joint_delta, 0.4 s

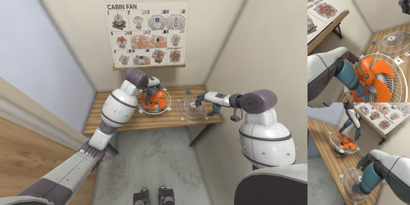R joints 5 30 22 137 52 -88 -17, 470 -342 226, 14 0 -99, 86 50 12, 60, tips 21 18 153, 34 98 154, 9 99 155. L joints 42 12 -33 114 23 -87 1, 646 -46 210, 13 4 -99, -75 65 -8, 119, tips 22 12 152, 33 -125 155, 9 -129 155. Torso joints 540. Base. Head -5 51. Camera 141 -7 732, 62 -6 -78, -9 -100 0

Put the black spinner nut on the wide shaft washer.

R500500499501499500501501t500499500i500500500m500500500 L497527516496524547461482t499488501i500507499m500511500 B500500500 E500500
